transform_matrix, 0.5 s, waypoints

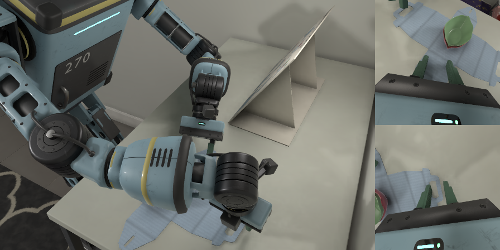R 681 -181 850, 1 32 -95, 100 -7 -1, 30. L 513 -81 837, 22 -70 -68, -96 -29 0, 45. Base. Camera 783 -577 1443, -39 66 -64, 86 51 0
right matrix: 0.074 0.997 0.012 0.681 0.945 -0.074 0.318 -0.181 0.318 -0.012 -0.948 0.850; gripper: 0.030
left matrix: 0.200 -0.956 0.215 0.513 -0.654 -0.294 -0.697 -0.081 0.730 -0.001 -0.684 0.837; gripper: 0.045
base: 0.000 0.000 0.000

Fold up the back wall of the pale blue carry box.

right matrix: 0.085 0.996 0.008 0.682 0.946 -0.083 0.314 -0.183 0.314 -0.019 -0.949 0.828; gripper: 0.019
left matrix: 0.200 -0.956 0.215 0.513 -0.655 -0.294 -0.696 -0.081 0.729 -0.001 -0.685 0.829
